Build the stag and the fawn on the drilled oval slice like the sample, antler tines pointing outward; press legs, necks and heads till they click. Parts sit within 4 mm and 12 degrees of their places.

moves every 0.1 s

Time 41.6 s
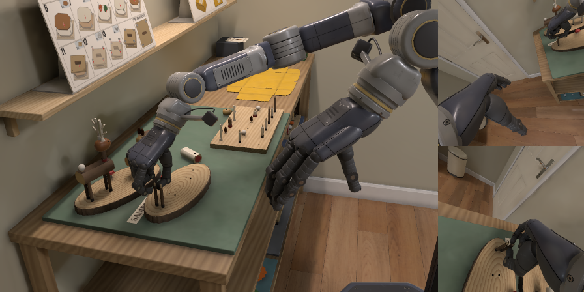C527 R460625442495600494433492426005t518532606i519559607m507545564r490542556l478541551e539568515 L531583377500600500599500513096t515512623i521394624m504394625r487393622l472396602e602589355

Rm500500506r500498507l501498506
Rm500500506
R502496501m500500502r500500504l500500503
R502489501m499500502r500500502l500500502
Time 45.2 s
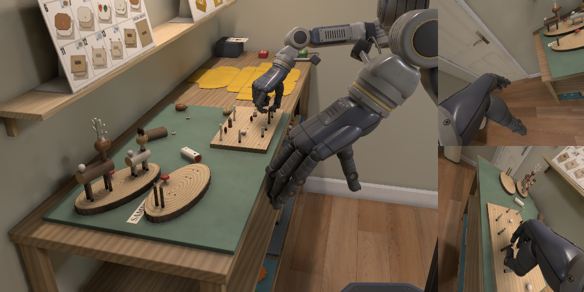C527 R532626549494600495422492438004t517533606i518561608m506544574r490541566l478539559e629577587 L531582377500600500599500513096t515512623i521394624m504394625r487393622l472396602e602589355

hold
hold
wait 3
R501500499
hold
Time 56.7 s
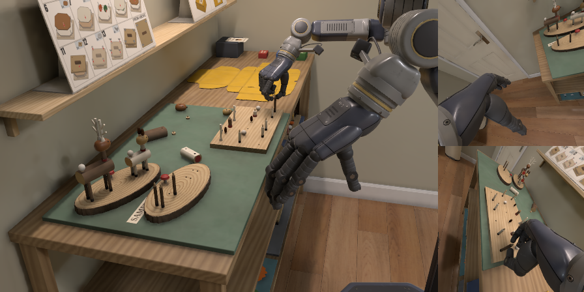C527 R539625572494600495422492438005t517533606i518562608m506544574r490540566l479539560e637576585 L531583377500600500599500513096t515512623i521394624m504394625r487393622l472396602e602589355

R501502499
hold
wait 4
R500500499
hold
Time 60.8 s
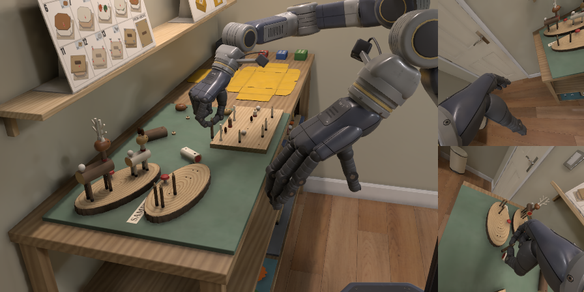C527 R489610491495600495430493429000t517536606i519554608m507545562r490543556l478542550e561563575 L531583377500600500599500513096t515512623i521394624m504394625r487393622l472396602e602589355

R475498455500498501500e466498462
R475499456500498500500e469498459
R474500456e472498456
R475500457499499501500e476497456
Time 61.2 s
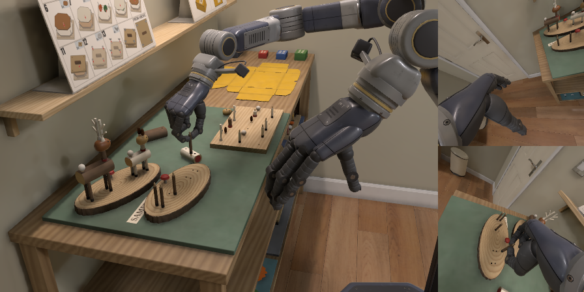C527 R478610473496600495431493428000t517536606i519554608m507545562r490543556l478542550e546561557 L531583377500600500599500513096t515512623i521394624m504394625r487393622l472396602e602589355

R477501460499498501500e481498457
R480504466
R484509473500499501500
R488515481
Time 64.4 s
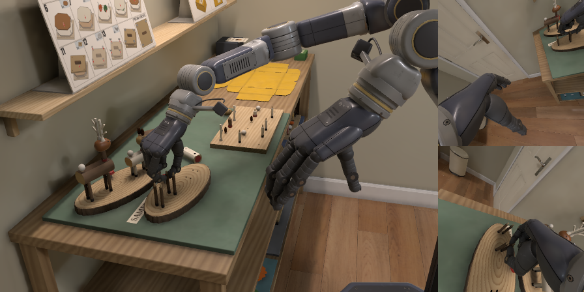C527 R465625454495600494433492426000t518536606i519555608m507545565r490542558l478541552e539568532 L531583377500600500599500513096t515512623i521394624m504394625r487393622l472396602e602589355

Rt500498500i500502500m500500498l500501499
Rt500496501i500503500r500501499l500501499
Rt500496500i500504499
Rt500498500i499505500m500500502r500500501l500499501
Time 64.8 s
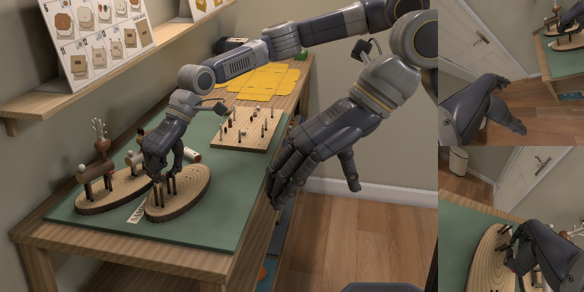C527 R465625454495600494433492426004t518532607i519558608m507545563r490543556l478542551e539568532 L531583377500600500599500513096t515512623i521394624m504394625r487393622l472396602e602589355

Rt500501500m500499506r500498504l501498504
Rt500501500m500498507r500499504l501498506
Rm500499507r500497504l500500504
R502498501m500500505r500498504l500500503
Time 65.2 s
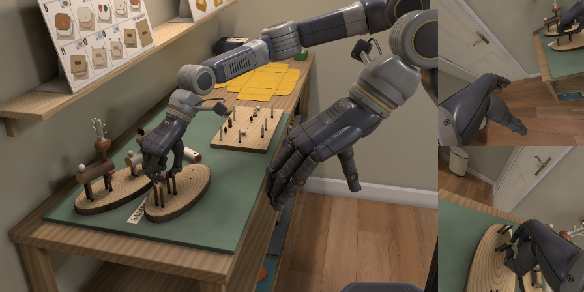C527 R465625454495600494433492426004t517533606i518561608m507543571r490540561l478540556e539568532 L531583377500600500599500513096t515512623i521394624m504394625r487393622l472396602e602589355

R502492501m500500502
R502486502m500501502l500500502e498491503
R505481508r500500502e499489511
R510481516l500500501e502491522
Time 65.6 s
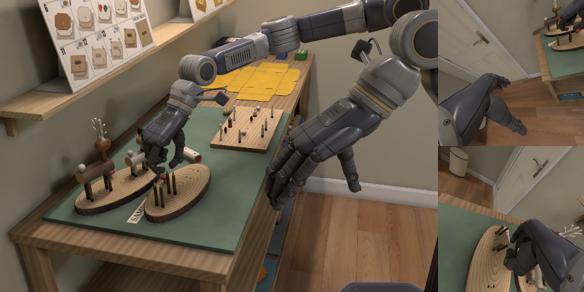C527 R467618456495600494433492426005t517532606i518561608m507544574r490539564l478540558e539565535 L531583377500600500599500513096t515512623i521394624m504394625r487393622l472396602e602589355

R518487527500502500500r500501502l501499501e507496534
R525494538500503500500l501499501e513499544
R528498543500503500500e519501548
R530500545500503500500e524504547
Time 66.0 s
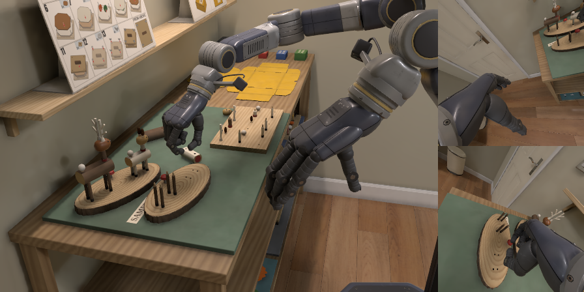C527 R476616470494600494430492429005t517532606i518561608m507544574r490540566l479539559e545563554 L531583377500600500599500513096t515512623i521394624m504394625r487393622l472396602e602589355

R530500546500503499500e527504544
R530499546500503499500e530502542
R530500546500504500500e534502540
R530500546500504500500e537503536
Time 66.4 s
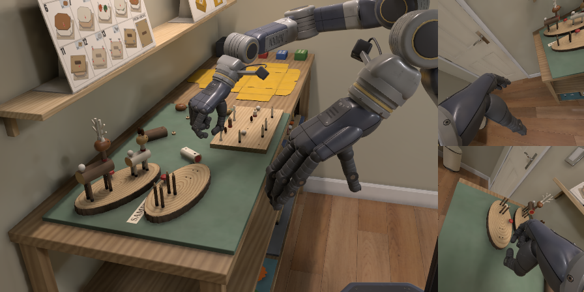C527 R491616492493600495426491433005t517532606i518561608m507544574r490540566l479539559e559565573 L531583377500600500599500513096t515512623i521394624m504394625r487393622l472396602e602589355

R530500546500503499500e540502533
R530500545500503499500e542501530
R528502542500503499500e542501525
R524505537500502499500e539503519
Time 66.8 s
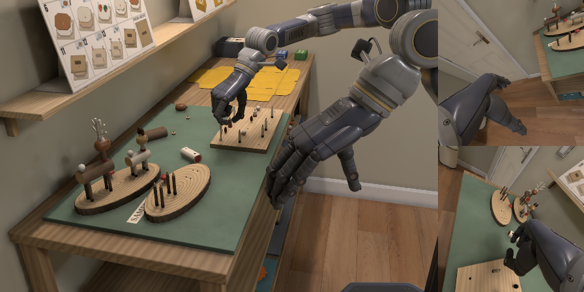C527 R503616509494600494423492437005t517532606i518561608m507544574r490540566l479539559e579566586 L531583377500600500599500513096t515512623i521394624m504394625r487393622l472396602e602589355

R518511528500502500500e531505512
R513518519
R507522510
R502524504
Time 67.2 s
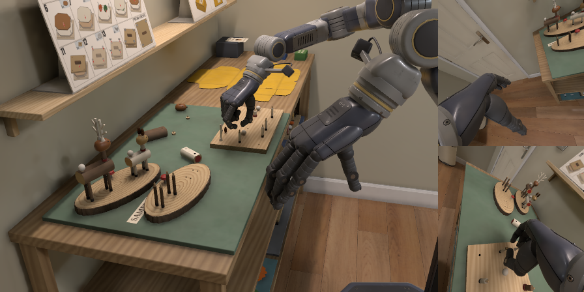C527 R509624518493600494422491438005t517532606i518561608m507544574r490540566l479539559e590569590 L531582377500600500599500513096t515512623i521394624m504394625r487393622l472396602e602589355

R501519501
R501512501
R501505500
hold
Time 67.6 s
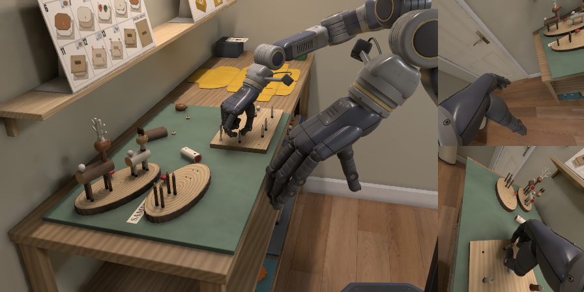C527 R509630518494600495422492438005t517532606i518561608m507544574r490540566l479539559e591573589 L531583377500600500599500513096t515512623i521394624m504394625r487393622l472396602e602589355

hold
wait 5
Rt500505500i501494500
hold
Ri501494500
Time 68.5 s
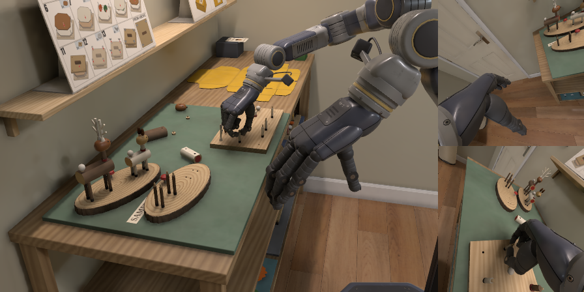C527 R509630518494600495422492438000t517536606i519557609m507544574r490540566l479539559e590573589 L531583377500600500599500513096t515512623i521394624m504394625r487393622l472396602e602589355

Ri501494499
Rt500498499i500498498
Rt500501498i500497497m500500498r500500498l500500498
Rt501503497m500500497r500500497
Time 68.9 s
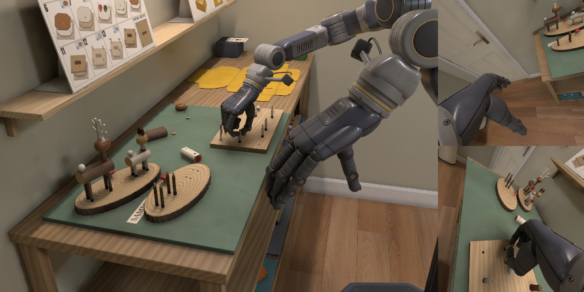C527 R509630518494600495422492438000t517535606i519554607m507544573r490540565l479539558e590573589 L531583377500600500599500513096t515512623i521394624m504394625r487393622l472396602e602589355

Rt501505498i501496499m500500497l501500497
R501496500m500500497r500500497
R501490500m500500497r500500497l501501498
R499483498m500500497l500500498e493488502
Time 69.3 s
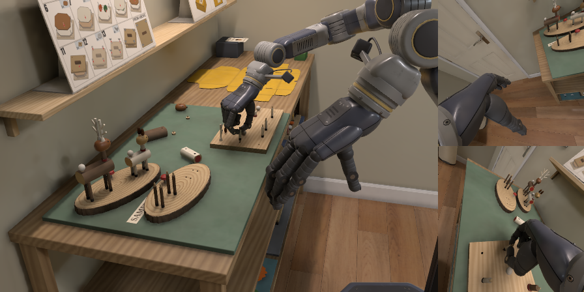C527 R509627518494600495422492438000t518536606i519554608m507544569r491540561l479540556e590572589 L531583377500600500599500513096t515512623i521394624m504394625r487393622l472396602e602589355

R497478494i500496498m500500497r500500497l500500498e488485501
R493479487500499500500m500500497l500500498e482490497
R488484479500498500500t501505498m500500497r500500497l500501498
R482490471500497500500
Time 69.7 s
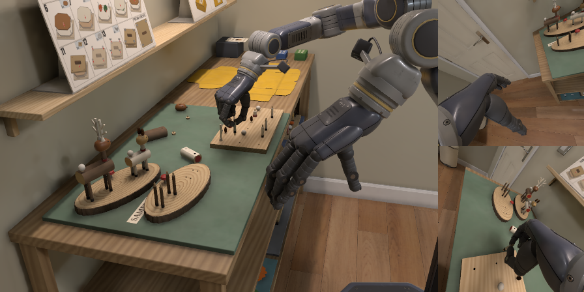C527 R504619511494600495423492436000t518536606i519554608m507544565r491540558l479540553e583567588 L531582377500600500599500513096t515512623i521394624m504394625r487393622l472396602e602589355

R477495464501496500500m500501497r499501498l500501498
R474498459500496500500e456497473
R474499457500496500500e458498469
R474499456500495501500r500502499l500501499e461498466
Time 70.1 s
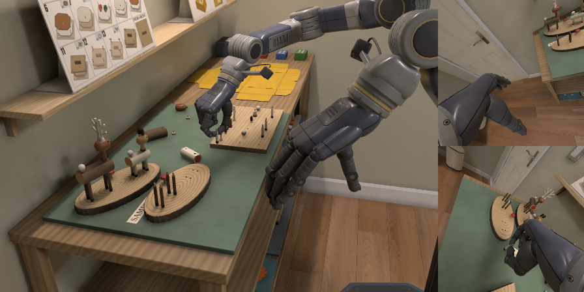C527 R492618493495600495428493431000t518536606i519554608m507545563r490541557l478541552e564566577 L531583377500600500599500513096t515512623i521394624m504394625r487393622l472396602e602589355

R474499456500495501500e464499463
R474500458500496501500e468499462
R476501461500496501500e473499462
R481505469499497501500e480502467
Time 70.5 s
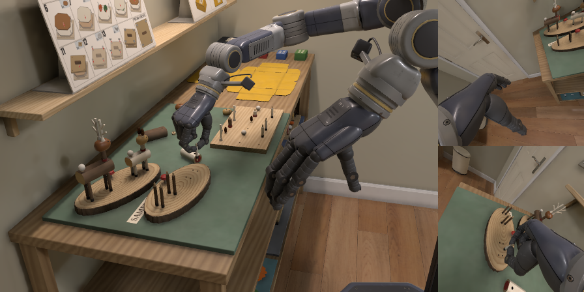C527 R480619475495600495432493427000t518536606i519554608m507545563r490542556l478542551e549565560 L531583377500600500599500513096t515512623i521394624m504394625r487393622l472396602e602589355

R487512479499498501500
R493515489
R498513497
R501509501
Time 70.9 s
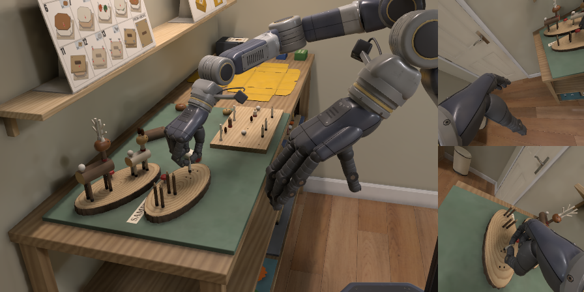C527 R477625470495600494433492426000t518536606i519554608m507545563r490542556l478542551e546568553 L531583377500600500599500513096t515512623i521394624m504394625r487393622l472396602e602589355

hold
R501500501
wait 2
R502500501
R503502501
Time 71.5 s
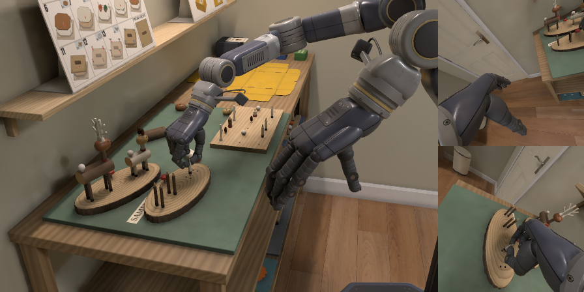C527 R477626470494600494433492426000t518536606i519554608m507545563r490542556l478542551e546569553 L531583377500600500599500513096t515512623i521394624m504394625r487393622l472396602e602589355

R502503501
R500503500
R499502500
R499502501
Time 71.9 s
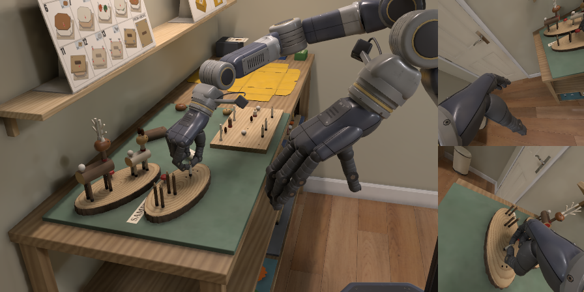C527 R477627470495600494433492426000t518536606i519554608m507545563r490542556l478542551e546570553 L531583377500600500599500513096t515512623i521394624m504394625r487393622l472396602e602589355

R500502501
R501502501
hold
R501500501
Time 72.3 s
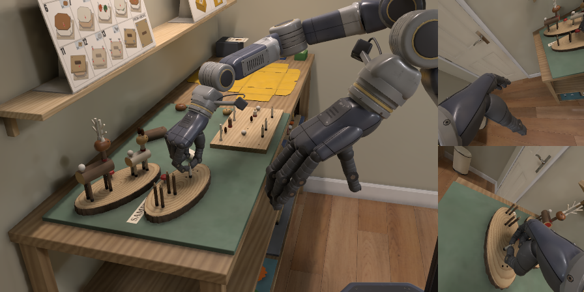C527 R477628470495600494433492426000t518536606i519554608m507545563r490542556l478542551e547571552 L531583377500600500599500513096t515512623i521394624m504394625r487393622l472396602e602589355

hold
hold
Rt500502499i500498499
Rt500501500i500499500
Rt500498500i500501500
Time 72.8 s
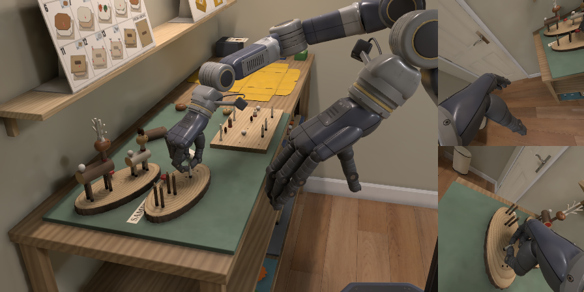C527 R477628470494600494433492426000t518536606i519554608m507545563r490542556l478542551e547571552 L531583377500600500599500513096t515512623i521394624m504394625r487393622l472396602e602589355

Rt500497500i500503500
Rt500496500i499504500
hold
Rt500499500i499504499m500499504r500500503l501498502
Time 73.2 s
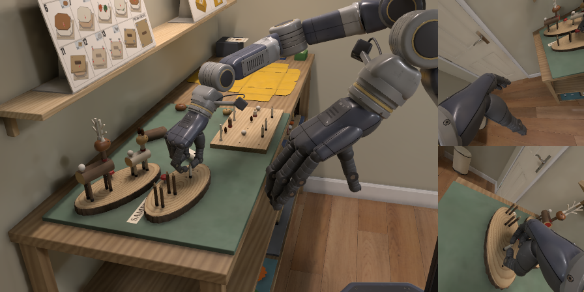C527 R477628470494600494433492426005t517532606i518558608m507545563r490542556l478542551e547571552 L531583377500600500599500513096t515512623i521394624m504394625r487393622l472396602e602589355

Rt500501500i500503499m500499506r500499504l501497503
Rr500497504l501498506
Rm499500506r500499505
R501496501m499500506l500500503
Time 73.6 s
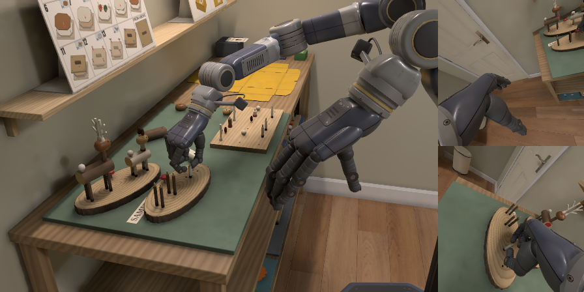C527 R477628470495600494433492426004t517533606i518561608m506544570r490540562l479539557e547571552 L531583377500600500599500513096t515512623i521394624m504394625r487393622l472396602e602589355

R501490501r500500504l500500502
R503483503m500500502r500500502l500500502
R507479508m500500501r500500502e501487511
R514481516500501500500
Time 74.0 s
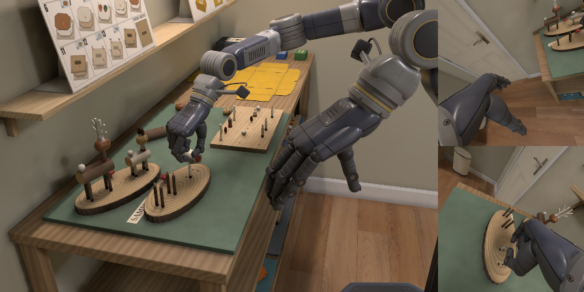C527 R478622472494600494433492426004t517533606i518561608m506544573r490540565l479539559e547567555 L531583377500600500599500513096t515512623i521394624m504394625r487393622l472396602e602589355

R521488524500502500500r500500501l500500501
R527494531500503500500
R531498537500503499500
R534499540500503499500e533502537
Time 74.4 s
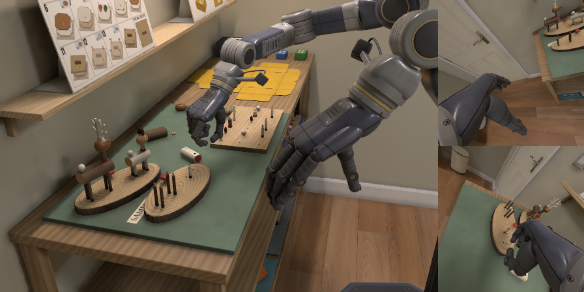C527 R489619484494600494430492429004t517533606i518561608m506543574r490540566l478539560e556567569 L531583377500600500599500513096t515512623i521394624m504394625r487393622l472396602e602589355

R534500540500504500500e536499536
R534500540500504500500
R534500540500503499500
R534500539500503499500
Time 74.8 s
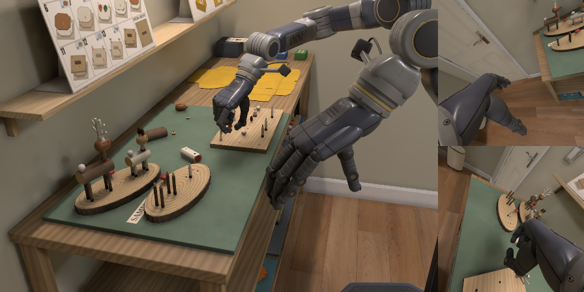C527 R506619504494600494426492433004t517533606i518561608m506543574r490540566l478539560e575567584 L531583377500600500599500513096t515512623i521394624m504394625r487393622l472396602e602589355

R534500539500504499500e547496523
R533500539500504499500
R532500537501503500500
R527504532501502500500
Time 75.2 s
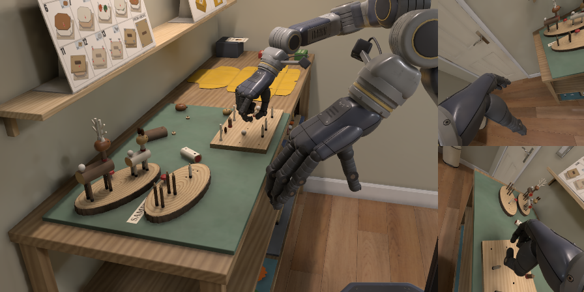C527 R519619519493600495423492437004t517533606i518561608m506543574r490540566l478539560e598566593 L531583377500600500599500513096t515512623i521394624m504394625r487393622l472396602e602589355

R521510524500501499500
R513516515500501499500
R505521506
R502520502e501507498
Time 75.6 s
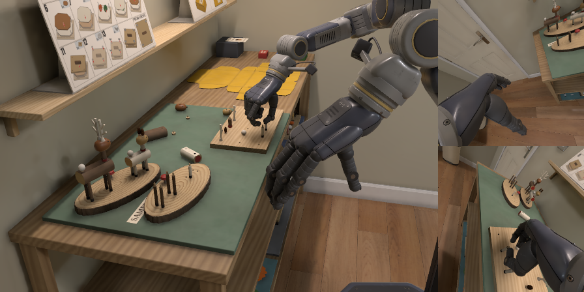C527 R525626526494600495421492439004t517533606i518561608m506543574r490540566l478539560e609569593 L531582377500600500599500513096t515512623i521394624m504394625r487393622l472396602e602589355

R501514500
R501508500
hold
hold
hold
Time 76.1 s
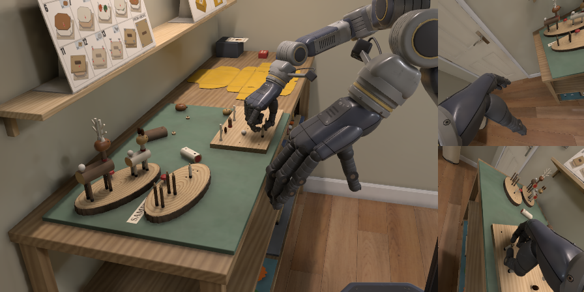C527 R525630526494600495421492439004t517533606i518561608m506543574r490540566l478539560e609570592 L531582377500600500599500513096t515512623i521394624m504394625r487393622l472396602e602589355

Rt500504500i500495500
hold
Ri500495500
Rt500502500i501495500
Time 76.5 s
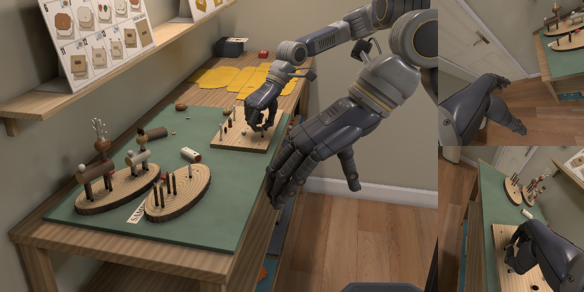C527 R525630526494600495421492439000t517537606i518557608m506543574r490540566l478539560e609570592 L531583377500600500599500513096t515512623i521394624m504394625r487393622l472396602e602589355

Rt500499500i500497500
Rt500499499i500498499
Rt501502498i501497497m500500497r500500497l501500497
Rt501503498
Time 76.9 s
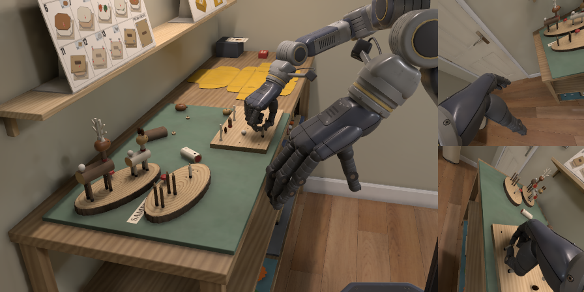C527 R525630526494600495421492439000t518536605i519555607m506544572r490541564l479539558e609570592 L531583377500600500599500513096t515512623i521394624m504394625r487393622l472396602e602589355

R501497500t501505498i501496498m500500497r500500497
R501491500m500500497r500500497l501500497
R499484499500499500500i500497499m500500497
R496478496500498500500m500500497r500500497
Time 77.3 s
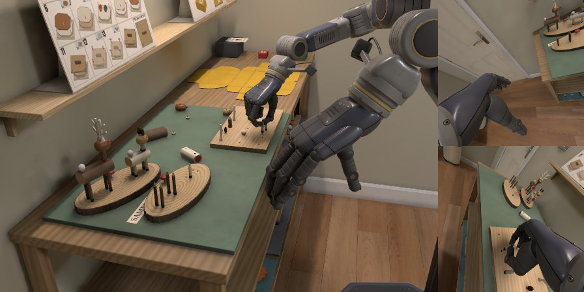C527 R525625525494600495422493438000t518537605i519555607m506544569r491540561l479539555e608568593 L531582377500600500599500513096t515512623i521394624m504394625r487393622l472396602e602589355

R492479491500497500500m500500497r500500497l500500498
R486484484500496500500m500500497l500500498
R480489477500493500500m500500497r499501497
R474494470500491500500m500500497l500501498e453497490
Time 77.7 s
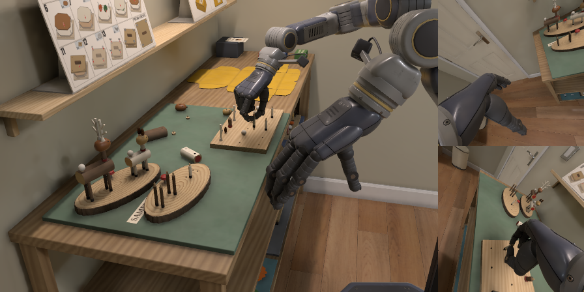C527 R517619517495600495428493431000t518537605i519555607m506544565r490541558l479539553e597566593 L531582377500600500599500513096t515512623i521394624m504394625r487393622l472396602e602589355

R470498466500490500500e449498485
R468499464500489501500e450500480
R468499463499488501500m500501499r500502499l500501499e452502475
R469500463499487501500
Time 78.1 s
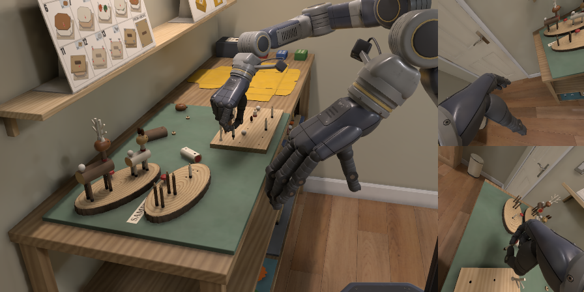C527 R504618503496600494439493421000t518537605i519555607m506544563r490541557l479541551e574565584 L531583377500600500599500513096t515512623i521394624m504394625r487393622l472396602e602589355

R469500464500487501500
R468499464500488500500
R468499464500488500500
R468500464500488501500e465500457
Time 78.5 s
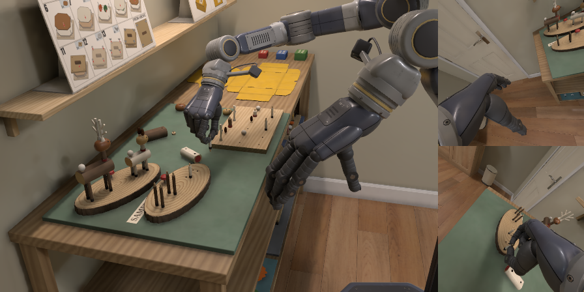C527 R487618485498600493458493409000t518537605i519555607m506545563r490543556l478541551e556567568 L531583377500600500599500513096t515512623i521394624m504394625r487393622l472396602e602589355

R470501466500490501500e470497457
R472501469500492501500
R478506476500493501500
R486513485499495501500
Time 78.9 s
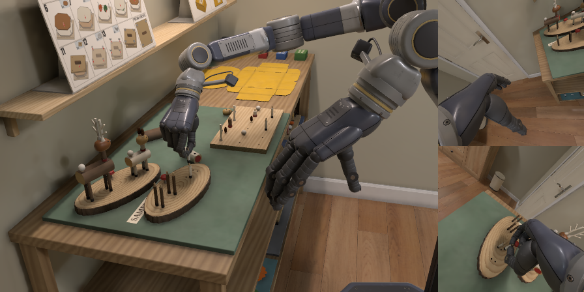C527 R476621472498600493470493405000t518537605i519555607m506545563r490543556l478541551e544567550 L531583377500600500599500513096t515512623i521394624m504394625r487393622l472396602e602589355

R493515493
R498512498
R501507501
R501503501
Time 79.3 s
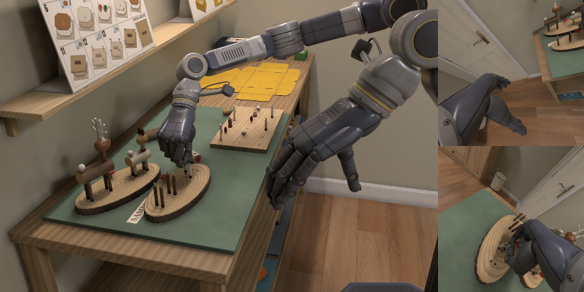C527 R474626471498600492471492405000t518537605i519555607m506545563r490543556l478541551e543570545 L531583377500600500599500513096t515512623i521394624m504394625r487393622l472396602e602589355

hold
hold
hold
R502500502
R503501503
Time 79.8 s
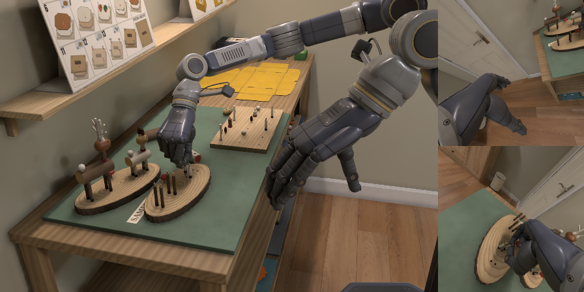C527 R474626471498600492471492405000t518537605i519555607m506545563r490543556l478541551e543570545 L531583377500600500599500513096t515512623i521394624m504394625r487393622l472396602e602589355

R502502502
R500503501
R499503500
R500502499
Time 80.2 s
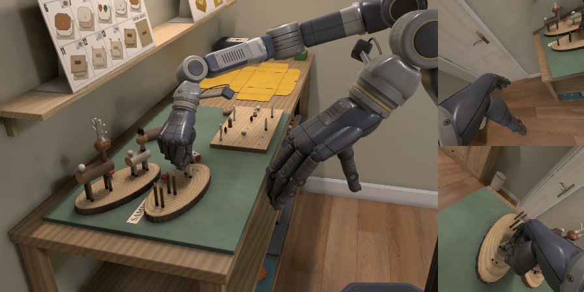C527 R474627471498600492471492405000t518537605i519555607m506545563r490543556l478541551e543571545 L531583377500600500599500513096t515512623i521394624m504394625r487393622l472396602e602589355

R501502500
R502502501
hold
R501500501
